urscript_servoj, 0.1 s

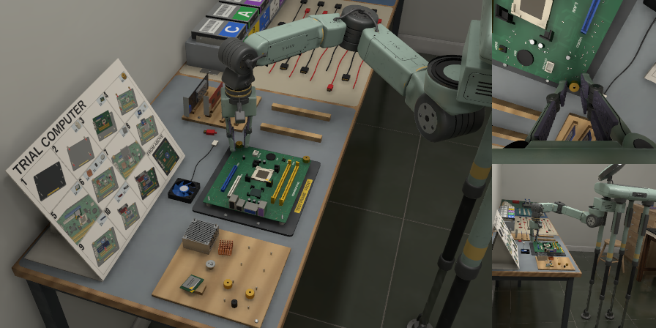R joints 50 95 -83 108 -83 95 -55, 702 32 37, 0 0 -100, 92 39 0, 23. Torso joints 601. Base. Camera 302 1089 936, 26 -71 -65, -94 -33 -1
servoj([0.8770, 1.6557, -1.4505, 1.8783, -1.4549, 1.6581, -0.9559])
rq_move(206)
set_torso([0.601])
set_base([0.000, 0.000, 0.0000])

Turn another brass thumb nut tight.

servoj([0.8773, 1.6546, -1.4522, 1.8790, -1.4565, 1.6568, -0.9563])
rq_move(255)
set_base([0.000, 0.000, 0.0001])
